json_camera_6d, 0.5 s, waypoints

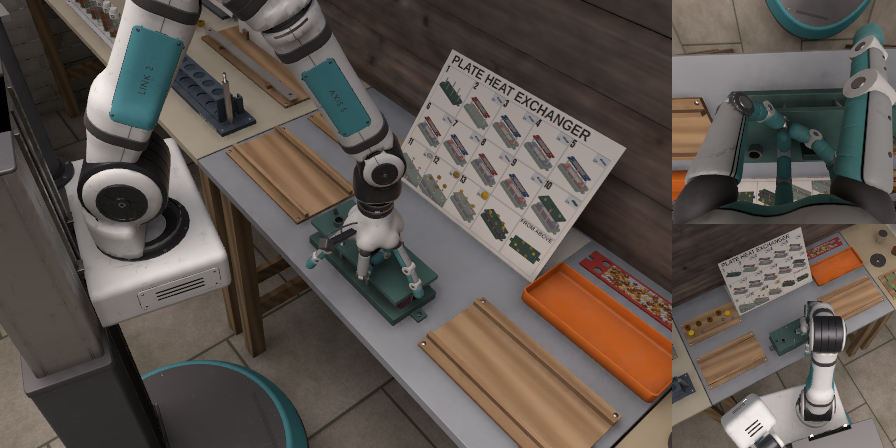R 61 77 1067, -2 70 71, 31 -67 67, 10, tips 0 -12 132, 101 -33 139, 8 11 133, -7 10 133, -98 -32 141. Base. Camera 886, 2 -70 -71
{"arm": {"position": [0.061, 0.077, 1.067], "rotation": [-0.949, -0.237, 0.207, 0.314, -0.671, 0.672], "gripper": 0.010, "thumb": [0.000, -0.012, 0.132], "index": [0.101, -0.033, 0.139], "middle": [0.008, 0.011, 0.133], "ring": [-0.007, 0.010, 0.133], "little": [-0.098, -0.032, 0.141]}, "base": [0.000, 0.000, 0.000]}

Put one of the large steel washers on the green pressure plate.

{"arm": {"position": [0.061, 0.081, 1.070], "rotation": [-0.949, -0.237, 0.208, 0.314, -0.672, 0.671], "gripper": 0.013, "thumb": [0.000, -0.015, 0.133], "index": [0.102, -0.033, 0.139], "middle": [0.009, 0.013, 0.133], "ring": [-0.007, 0.011, 0.133], "little": [-0.098, -0.032, 0.141]}, "base": [0.000, 0.000, 0.000]}
